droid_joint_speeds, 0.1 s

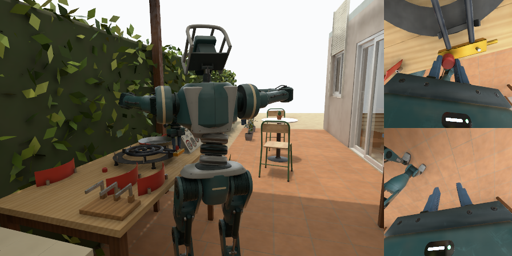R joints 102 69 -98 102 -85 92 -20, 440 -366 237, -1 0 -100, 79 -61 0, 40. L joints 95 37 -112 120 -96 72 114, 362 121 120, 0 0 -100, 51 -86 0, 29. Torso joints 432. Base. Camera -1064 281 471, 97 -18 -16, -19 -98 -3

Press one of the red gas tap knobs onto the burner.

[0.00, 0.00, 0.00, 0.00, 0.00, 0.00, 0.00, 0.63, -0.04, -0.01, -0.02, -0.02, -0.05, -0.03, 0.01, 1.00, 0.000, 0.000, 0.000, 0.00]
